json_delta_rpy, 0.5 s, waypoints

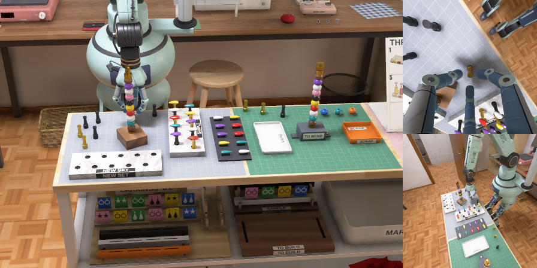R 349 16 61, -1 -1 -100, -33 94 -1, 32, tips 0 -24 147, 20 12 147, -20 12 147. Base. Camera 1926 93 965, -84 8 -54, 8 100 1

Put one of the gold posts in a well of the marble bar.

{"arm": {"position": {"x": 0.0, "y": 0.0, "z": -22.9}, "rotation": {"roll": 0.1, "pitch": -0.6, "yaw": -0.3}, "thumb": {"thumb_x": 0.0, "thumb_y": 0.2, "thumb_z": 0.0}, "index": {"index_x": 0.3, "index_y": 0.2, "index_z": 0.1}, "middle": {"middle_x": -0.2, "middle_y": 0.2, "middle_z": 0.1}}, "base": {"forward": -0.2, "left": -0.1, "turn_left": 0.0}}
